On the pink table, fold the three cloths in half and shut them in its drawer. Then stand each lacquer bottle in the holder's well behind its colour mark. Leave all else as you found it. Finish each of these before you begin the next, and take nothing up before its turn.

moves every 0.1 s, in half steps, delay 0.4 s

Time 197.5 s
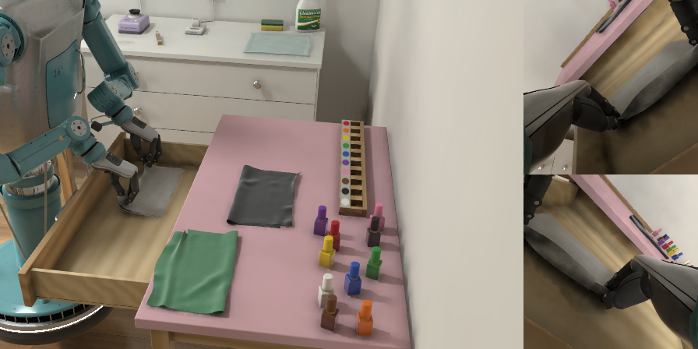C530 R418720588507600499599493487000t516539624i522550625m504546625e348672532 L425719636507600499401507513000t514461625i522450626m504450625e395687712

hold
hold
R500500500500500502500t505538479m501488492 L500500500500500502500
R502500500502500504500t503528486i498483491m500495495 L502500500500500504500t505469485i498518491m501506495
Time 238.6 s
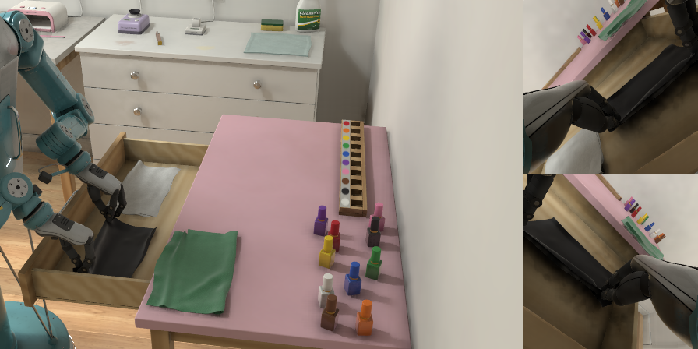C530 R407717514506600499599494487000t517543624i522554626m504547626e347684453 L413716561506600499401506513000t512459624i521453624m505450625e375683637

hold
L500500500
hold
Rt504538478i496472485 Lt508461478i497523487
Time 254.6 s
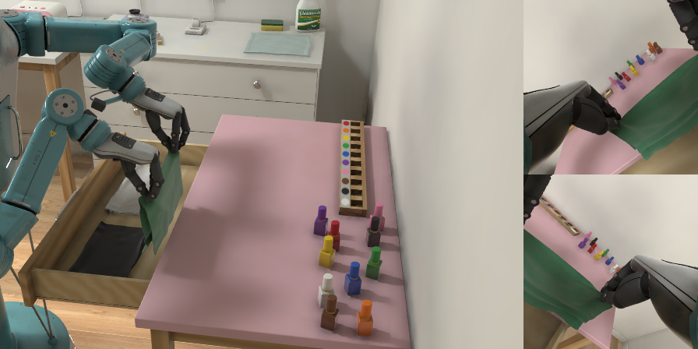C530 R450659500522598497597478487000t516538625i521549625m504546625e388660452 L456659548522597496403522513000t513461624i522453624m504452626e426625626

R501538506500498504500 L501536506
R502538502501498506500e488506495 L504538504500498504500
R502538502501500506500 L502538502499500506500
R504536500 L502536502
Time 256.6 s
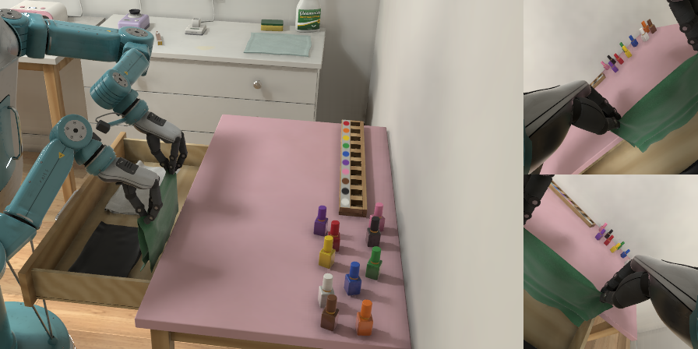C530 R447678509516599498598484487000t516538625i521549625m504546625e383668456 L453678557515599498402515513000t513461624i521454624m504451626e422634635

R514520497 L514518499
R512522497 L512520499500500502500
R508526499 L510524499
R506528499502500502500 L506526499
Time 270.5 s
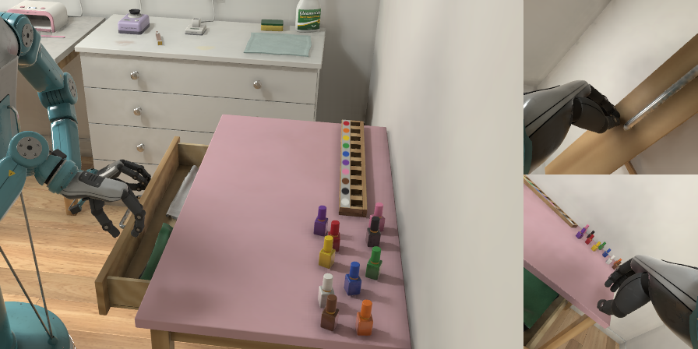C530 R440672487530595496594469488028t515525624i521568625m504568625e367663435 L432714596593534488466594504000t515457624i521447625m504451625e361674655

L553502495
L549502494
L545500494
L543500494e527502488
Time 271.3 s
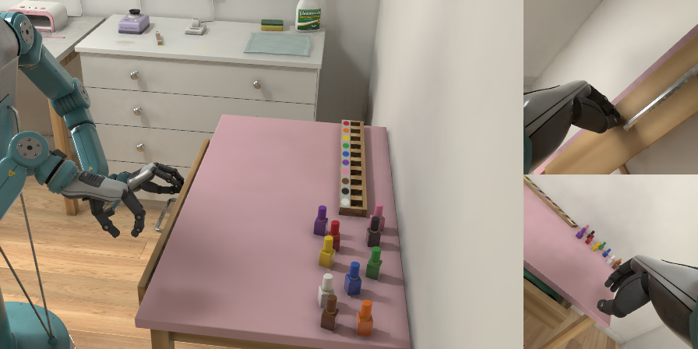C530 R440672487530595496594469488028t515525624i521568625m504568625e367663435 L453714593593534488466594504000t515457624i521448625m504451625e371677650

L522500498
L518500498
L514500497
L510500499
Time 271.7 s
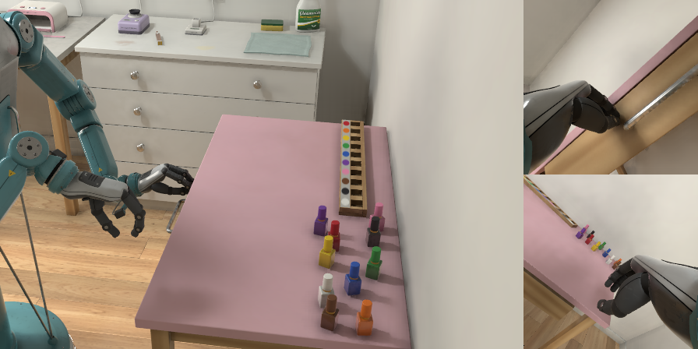C530 R440672487530595496594469488028t515525624i521568625m504568625e367663435 L460714592593534488466594504000t515457624i521448625m504451625e375678647

L508502499
L510502499
Lt500497499
Li501498501
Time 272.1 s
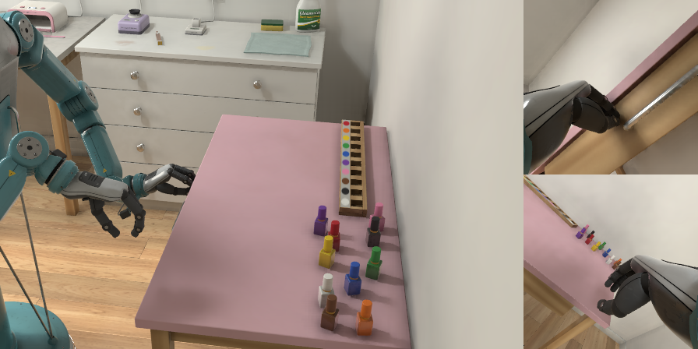C530 R440672487530595496594469488028t515525624i521568625m504568625e367663435 L463714592593534488466594504000t515457624i521448625m504451625e377678646

Lt500497499
hold
Lt500498499
L500504502
L484502505
L465498509
L451496512t499498499
L446492515500500502500
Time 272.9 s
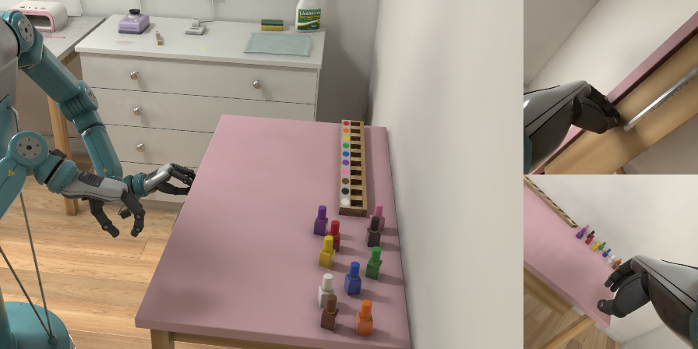C530 R440672487530595496594469488028t515525624i521568625m504568625e367663435 L463714592593534488467594504000t515458624i522449624m504451625e377678646

L450486516500500504500
L456472524501500508500
L461456533503500512500i500501499
L470442540503500516500
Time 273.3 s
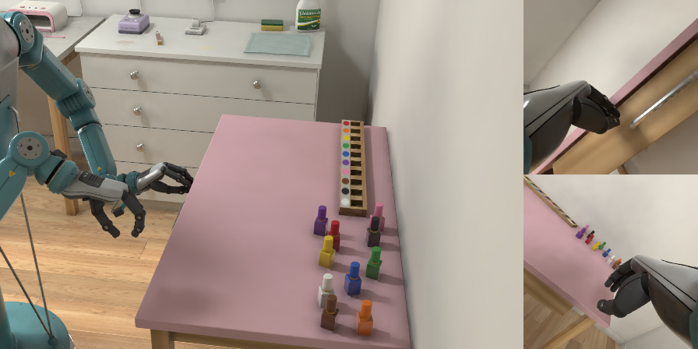C530 R440672487530595496594469488028t515525624i521568625m504568625e367663435 L457714593593534488466594504000t515457623i522446626m504451625e374677649

L482436541503500516500
L497436538502500518500t499498499i499501500
L507438535502500520500
L511440531502500520500
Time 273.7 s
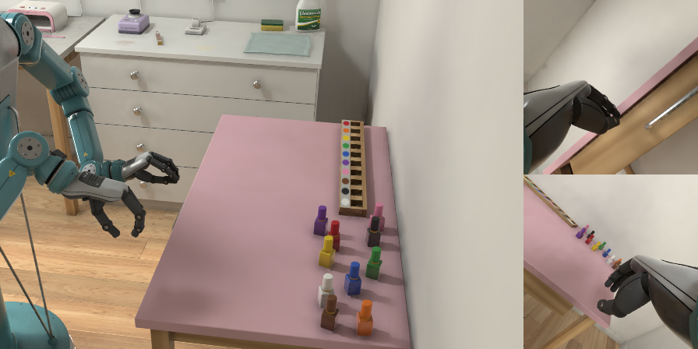C530 R440672487530595496594469488028t515525624i521568625m504568625e367663435 L447708598591540488460592505000t515457623i522447625m504451625e368670659

L513442531502500520500
L515444529502500520500i500502500
L515448529502500518500t499497500
L514452525503500516500i500502499
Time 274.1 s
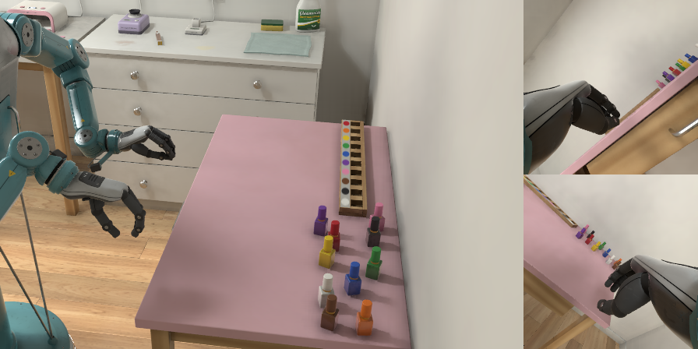C530 R440672487530595496594469488028t515525624i521568625m504568625e367663435 L445695607584553489447585507000t515457623i522446625m504451625e367654671

L514458523503500514500
L511470517501500510500
Li499502499
hold
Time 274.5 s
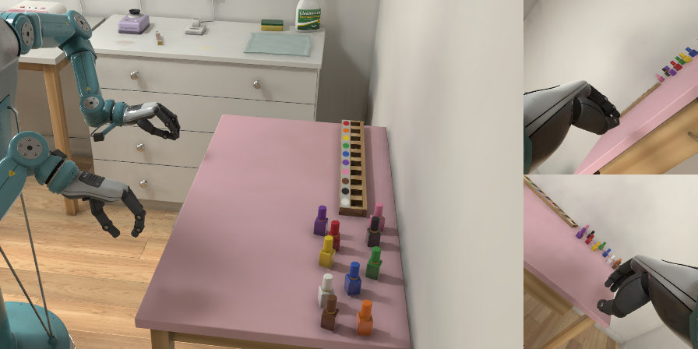C530 R440672487530595496594469488028t515525624i521568625m504568625e367663435 L448685612576564490437577508000t515457623i522447626m504451625e369636678

L500500500
hold
B502502501
B507506506
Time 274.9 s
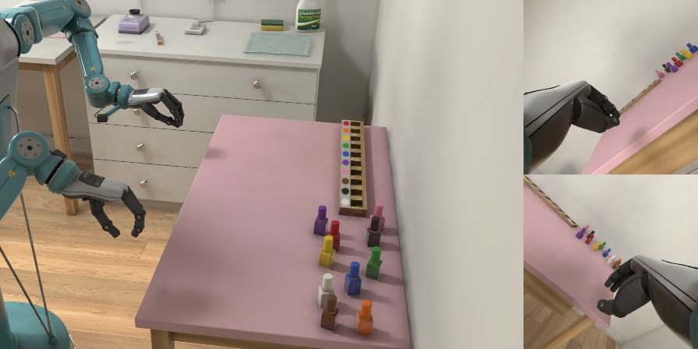C530 R440672487530595496594469488028t515525624i521568625m504568625e367663435 L450678617570571491430571509000t514457624i521447625m504451625e369625680

B514511512
B522517519
B529522524
B535527529
B540532534
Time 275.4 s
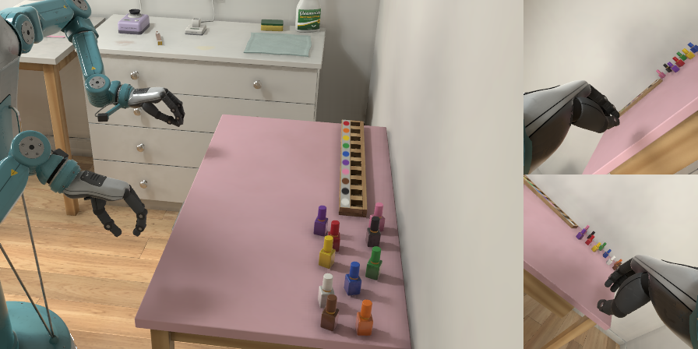C530 R441672489530595496594469489028t515525624i521568625m504568625e369663436 L450677618570571491430571508000t514457624i521447625m504451625e370625681

Li500503499 B545535538
B548538541
B551540543
B552542544
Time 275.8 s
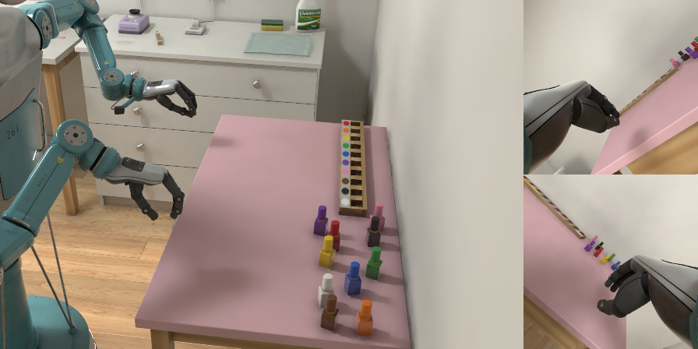C530 R459672505531595498595469495028t515525624i521568625m504568625e390663447 L458678635571571496429571503000t514457624i521447625m504451625e374625692

B552542545
B551541545
B550540543
B547538540
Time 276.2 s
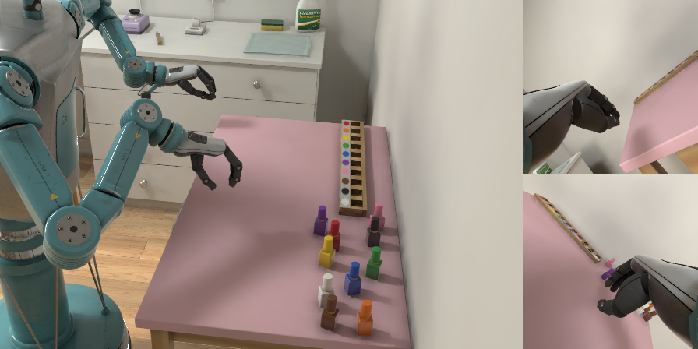C530 R487672537530595502595469507028t515525624i521568625m504568625e426663471 L470678666571571505430571495000t514457624i521447625m504451625e379625712

B543535537
B539531533
B534526528
B527521523
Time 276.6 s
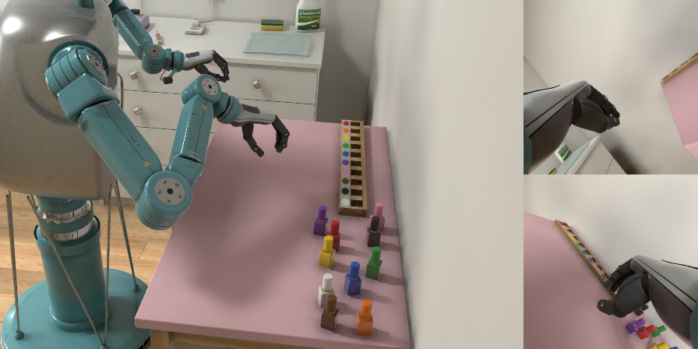C530 R512672576530595506593470520028t515525624i521568625m504568625e461663502 L478678701569571515431571485000t514457624i521447625m504451625e381625734

B520515518
B513510512
B506504505
hold
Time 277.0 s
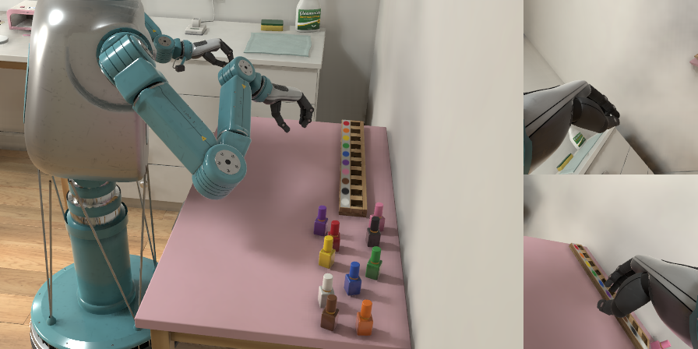C530 R527672608529595509590470530028t515525624i521568625m504568625e484663529 L480678729567571522433571478000t514457624i521447625m504451625e381625751

hold
hold
hold
hold
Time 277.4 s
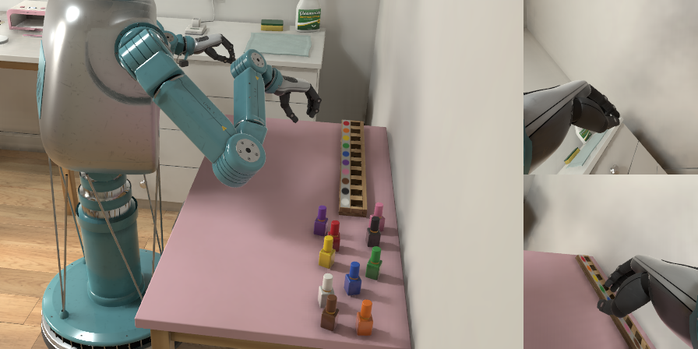C530 R532672620529595510589470533028t515525624i521568625m504568625e492663539 L480678739566571524434571475000t514457624i521447625m504451625e380625757

hold
R507498487500502502500t500495500i500505500m500505500
R515498471500504504500
R518496459500506504500
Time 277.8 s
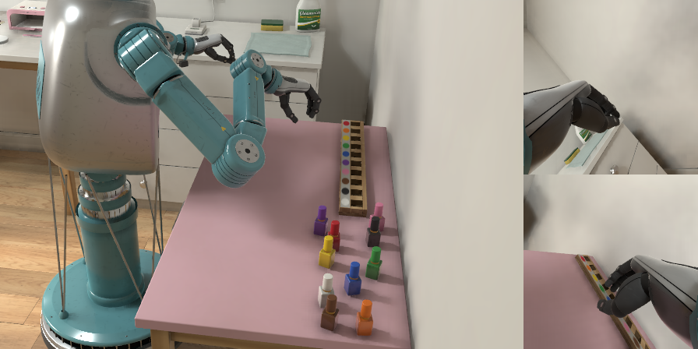C530 R532672619529595511589469533028t515525624i521568625m504568625e492663539 L480678738566571524434571475000t514457624i521447625m504451625e380625757

R520496456498506504500
R520496452498506504500
R523498446497508506500
R521496442499510506500
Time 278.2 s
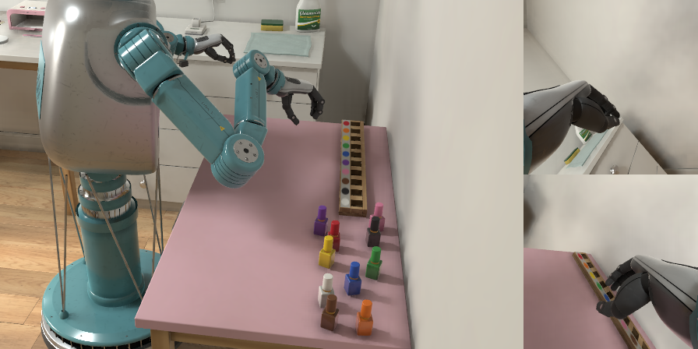C530 R534672616527596510590471532036t515521624i521572625m504572625e491662536 L480678738566571524434571475000t514457624i521447625m504451625e380625757

R521496440499508506500
R520498436497508508500 Lt499497499
R518498433497510508500e478454450
R514498431497510506500
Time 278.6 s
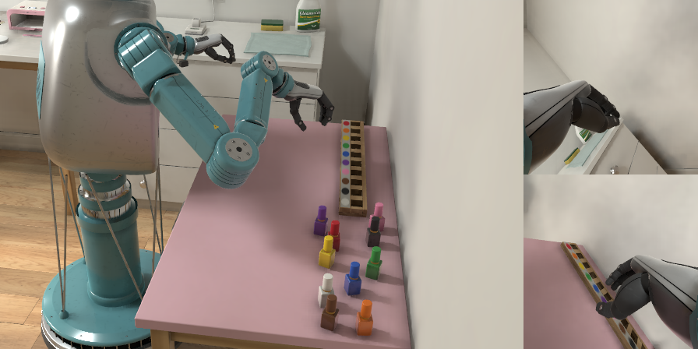C530 R538671605524597507593475527038t515521624i521573625m504573625e489657528 L480678739567571524434571475000t514457624i521447625m504451625e380625757

R510498429497510508500
R509500426499510508500
R507500426499512506500
R503502424499512506500
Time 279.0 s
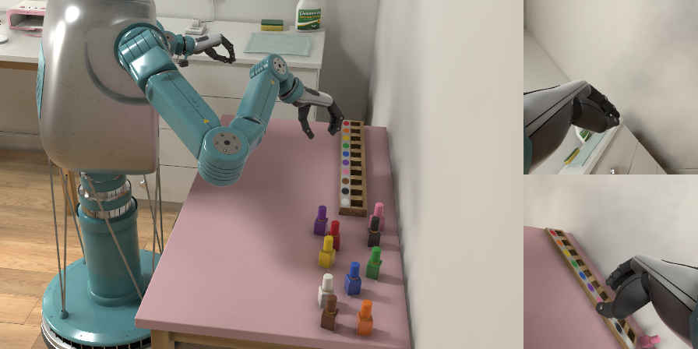C530 R542670591520598505596480521038t515521624i521573625m504573625e485649518 L480678739567571524434571475000t514457624i521447625m504451625e380625757

R501502424499510508500
R501502424499510508500
R499500426499510506500
R496502427499510506500
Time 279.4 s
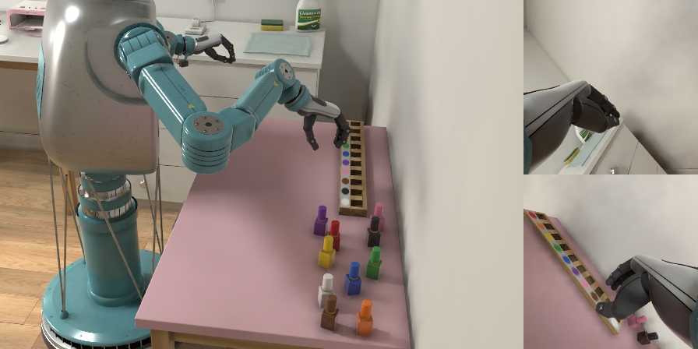C530 R544670575515599503598485514038t515521624i521573625m504573625e477636508 L480678738567571524434571475000t514457624i521447625m504451625e380625757

R494502427499510506500
R492504429499510506500
R490504435499510506500
R487506441499510506500
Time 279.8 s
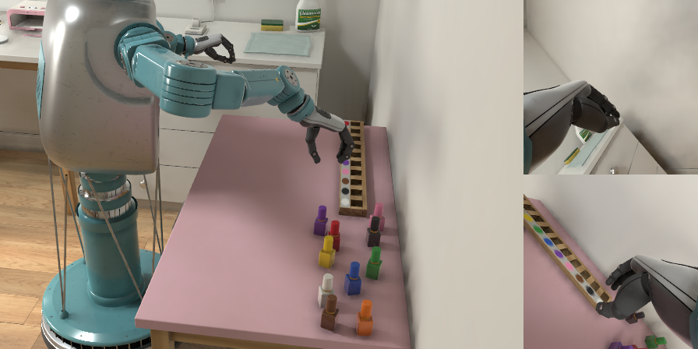C530 R543671559510599501599490507038t515521624i521573625m504573625e470606502 L480678739567571524434571475000t514457624i521447625m504451625e380625757

R487508445499508506500
R489512449499508506500
R490514455499508506500
R489514461499506506500
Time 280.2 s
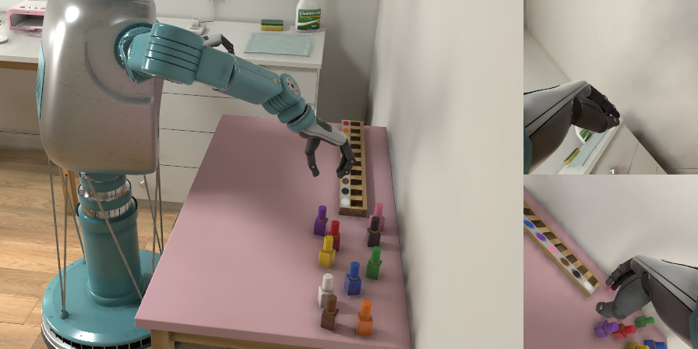C530 R541672545506600500600494499038t515521624i521573625m504573625e464592504 L480678739567571524434571475000t514457624i521447625m504451625e380625757

R491512465500506504500
R494508479
hold
R500500500
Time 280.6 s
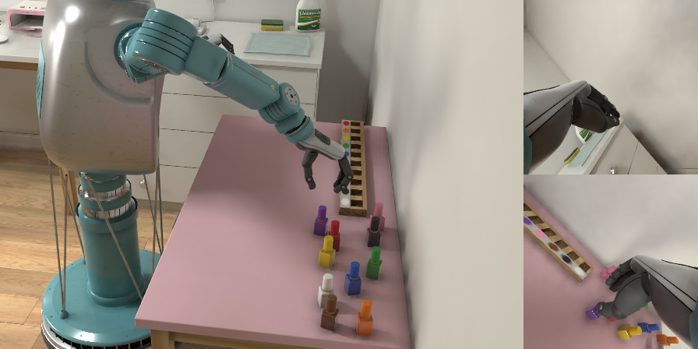C530 R539674534502600500600498494038t515521624i521573625m504573625e461587505 L480678738566571524434571475000t514457624i521447625m504451625e380625757

R500500500500500502500
R500500500
hold
hold
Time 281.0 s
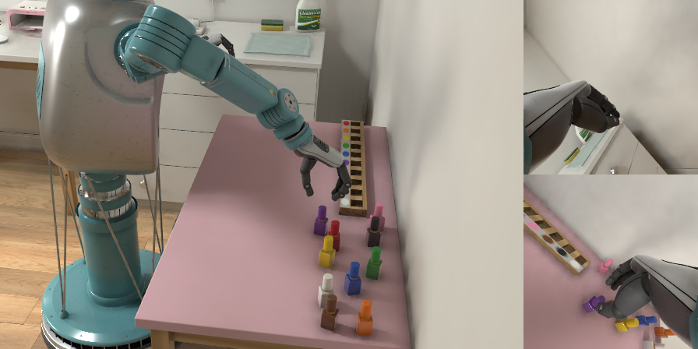C530 R538676531501600500600499492038t515521624i521573625m504573625e460586505 L480678739566571524434571475000t514457624i521447625m504451625e380625757

R500506496
R501512492
R503518490
R503522492
R501526494
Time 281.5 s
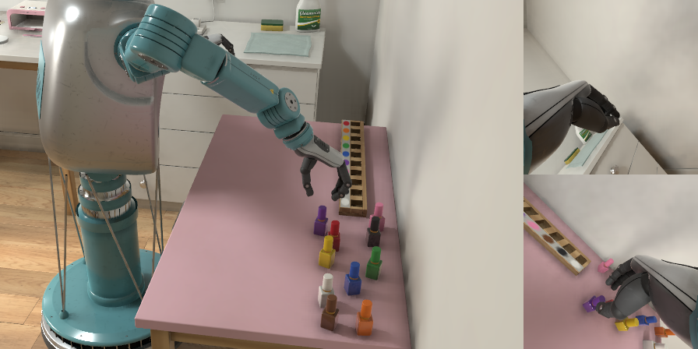C530 R538676531500600500600500492038t515521624i521573625m504573625e460585506 L480678739566571524434571475000t514457624i521447625m504451625e380625757

R500526498
R500526500
R500524500
R500522500
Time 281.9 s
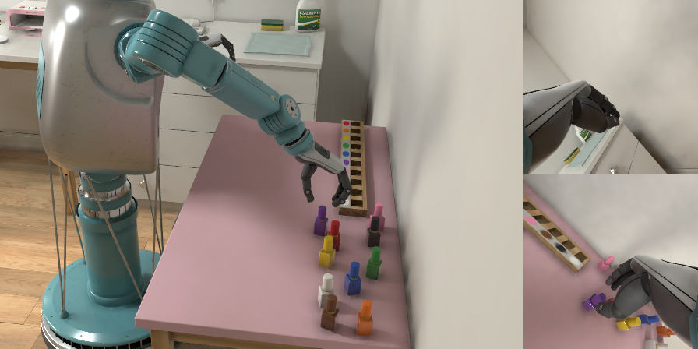C530 R538679529500600500600500492038t515521624i521573625m504573625e461588505 L480678739566571524434571475000t514457624i521447625m504451625e380625757

R500518500
R500510500
R500504500
hold
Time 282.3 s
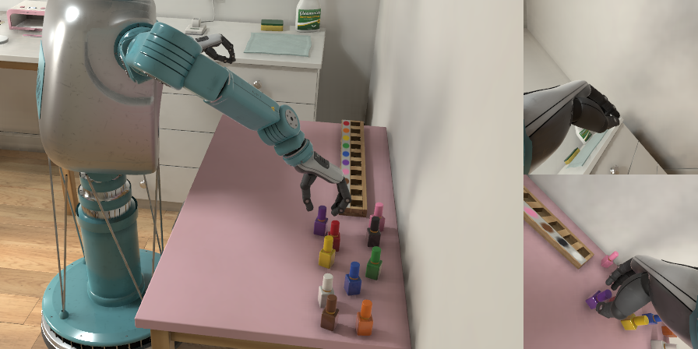C530 R538685529500600500600500492038t515521624i521573625m504573625e462593503 L480678739566571524434571475000t514457624i521447625m504451625e380625757

hold
hold
hold
hold
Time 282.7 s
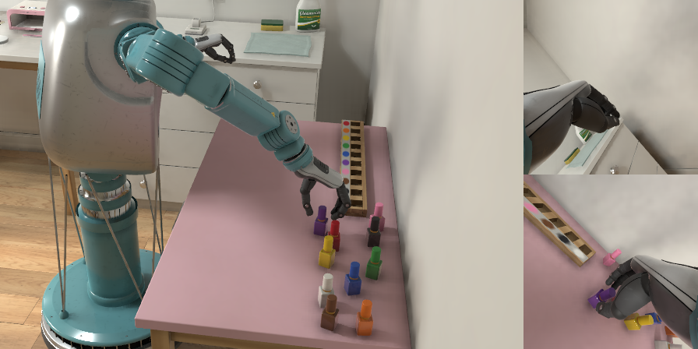C530 R538687529500600500600500492038t515521624i521573625m504573625e463595502 L480678739566571524434571475000t514457624i521447625m504451625e380625757

R498500498
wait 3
Rt500504500i500496500m500495500
R502500500 Lt499498499
Rt500504500m500495500
Rt500504500i500497500m500495500
Ri500497500m500495500
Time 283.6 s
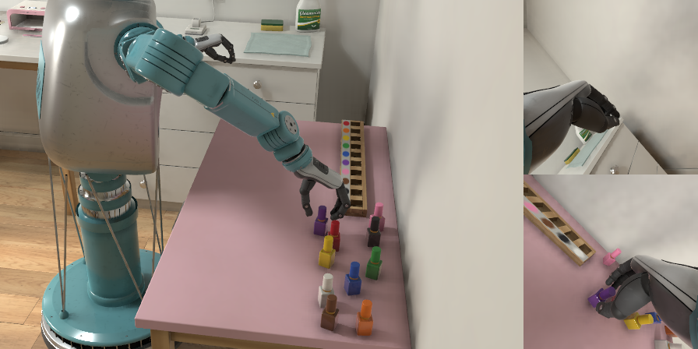C530 R538687528500600500600500491038t515521624i521573625m504573625e462595502 L480678739566571524434571475000t514457624i521447625m504451625e380625757

Rt500503500i500497500m500495500
Rt500503500i500497500m500495500
Rt500503500i500497500m500495500
Rt500503500i500497500m500495500 Lt499497499
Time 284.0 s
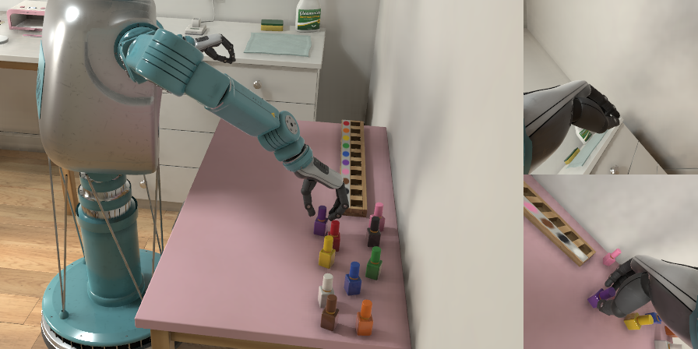C530 R538687528500600500600500491027t515526624i521568625m504566625e463595502 L480678739566571524434571475000t514457624i521447625m504451625e380625757

Rt500504500i500496500m500495500
Rt500504500m500495500
Rt500501500i500496500m500499500
Rt500499500i500496500m500500499
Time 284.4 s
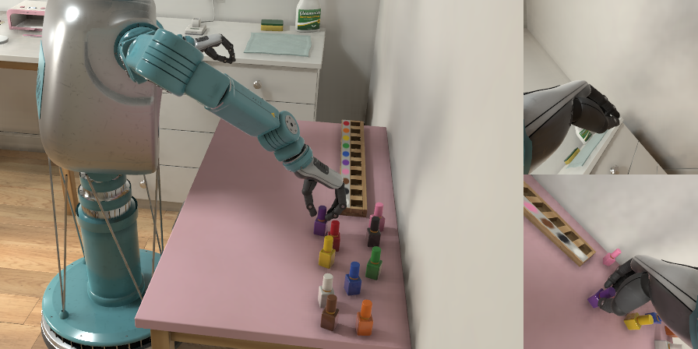C530 R538687528500600500600500491018t515529624i521565625m504560625e463595502 L480678739566571524434571475000t514457624i521447625m504451625e380625757

Ri500496500
Rt500502500i500501500m500498500
Rt500509498i500498499m500497499
Rt501513496i500495498m500495498
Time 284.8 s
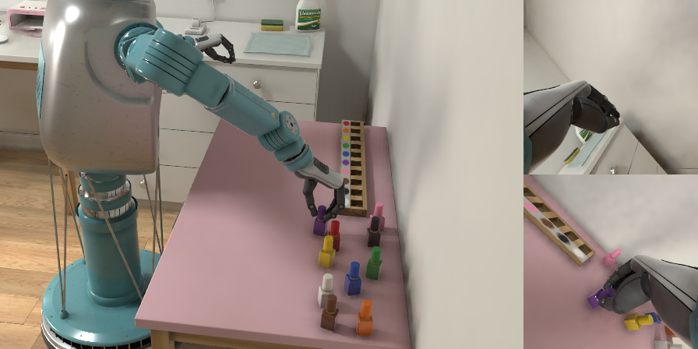C530 R538687528500600500600500491014t516531624i521560625m504557626e463595502 L480678739566571524434571475000t514457624i521447625m504451625e380625757

Ri500494498
Rt500511497i500493498
Rt500510498m501495498
hold
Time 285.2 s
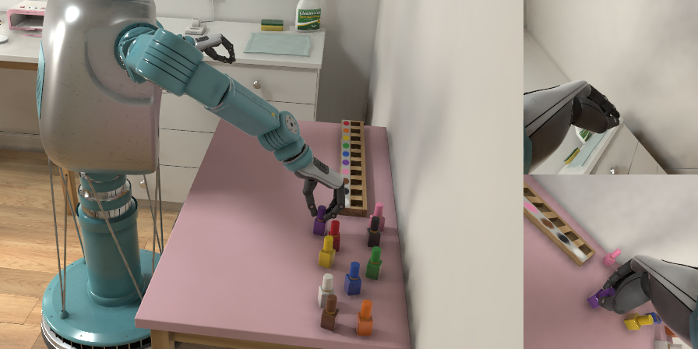C530 R538687528500600500600500491012t516532624i521560625m504557625e463595502 L480678739566571524434571475000t514457624i521447625m504451625e380625757

Ri499494498
hold
hold
hold
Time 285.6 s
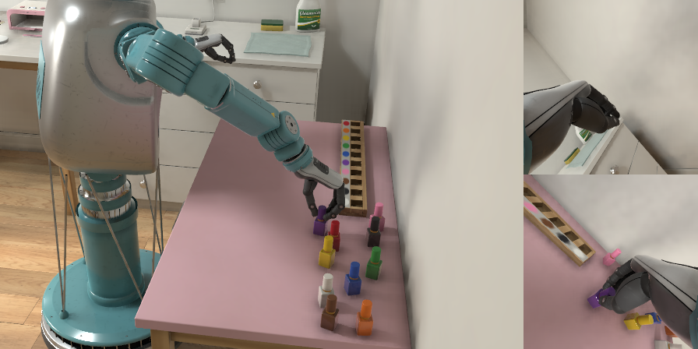C530 R538687528500600500600500491010t516533624i522559625m504557625e463595502 L480678739566571524434571475000t514457624i521447625m504451625e380625757

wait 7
R500482500
R500466500
R502462504500498500500
R505468510
R512470527500496500500
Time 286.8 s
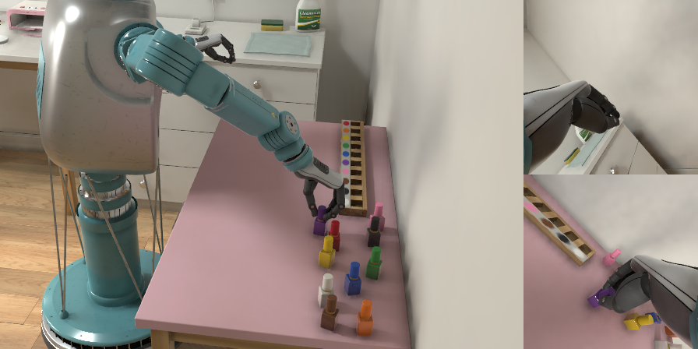C530 R538687528500600500600500492011t516532625i521559625m504557625e463595502 L480678739566571524434571475000t514457624i521447625m504451625e380625757

R518472544500494500500
R525476560500494500500
R530482571500494500500
R532490573500494500500
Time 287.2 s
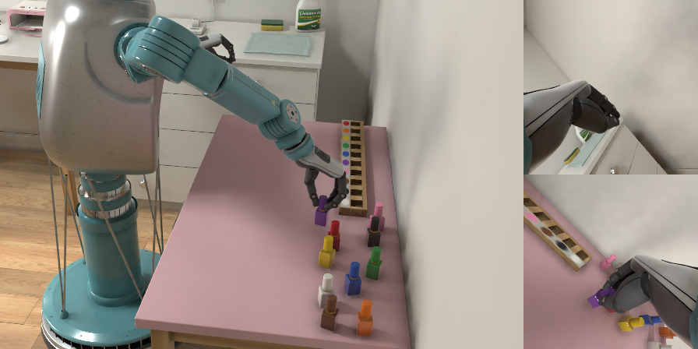C530 R538680529500600500600500492011t516532625i521559625m504557625e462589504 L480678739566571524434571475000t514457624i521447625m504451625e380625757

R530496569500492498500t501512496m500494498
R523498556500494498500t501514495i500493497m500494497
R518498542500494498500t501512496i500494498e519622492
R517498534t500510497m500495498e512656501
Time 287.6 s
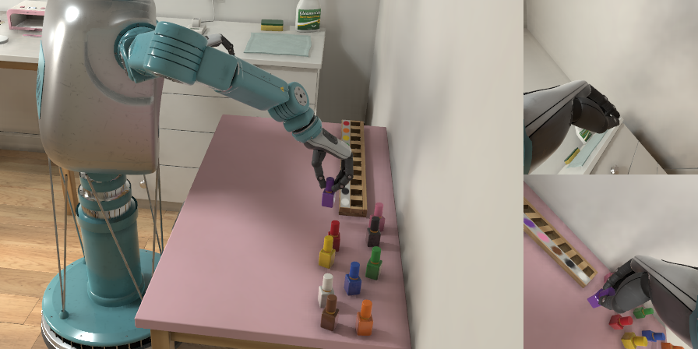C530 R543675541500600500600500497011t516532625i521559625m504557625e466593504 L480678739566571524434571475000t514457624i521447625m504451625e380625757

R519500538502496500500
R522502550500494500500t501512496i499493497m500494497
R528500569500492500500t501514496i499492497
R529500575500492500500t500510497i499494498m501495498
